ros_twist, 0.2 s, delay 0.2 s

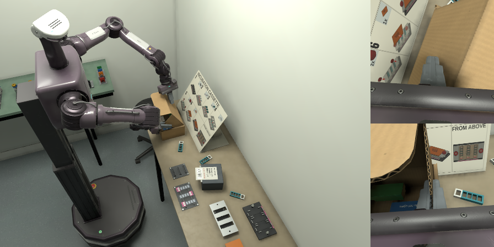R 509 -20 971, 91 -2 -41, -2 -100 0, 2. L 565 100 1037, 10 -38 -92, -97 -26 0, 0. Base. Camera 227 -1103 2236, 22 63 -75, 94 -33 0

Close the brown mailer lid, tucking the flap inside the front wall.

right_twist: {linear: {x: 0.001, y: -0.001, z: 0.003}, angular: {x: 0.00, y: 0.00, z: 0.00}}
right_gripper: {position: 0.016}
left_twist: {linear: {x: 0.000, y: 0.000, z: 0.000}, angular: {x: 0.00, y: 0.00, z: 0.00}}
left_gripper: {position: 0.000}
cmd_vel: {linear: {x: 0.000, y: 0.000}, angular: {z: 0.00}}
